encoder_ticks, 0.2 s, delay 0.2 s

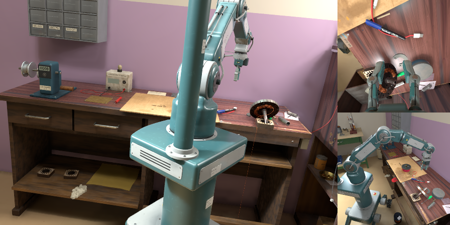R joints 74 45 69 0 65 89, 190 -603 181, 0 0 -100, 28 -96 0, 30. Base. Camera -470 740 435, 60 -74 -31, -76 -65 9
2894,2563,2836,2051,2793,3063,30,0,0,2048

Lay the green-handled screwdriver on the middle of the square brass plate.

2985,2675,2638,2052,2875,3403,30,0,0,2048
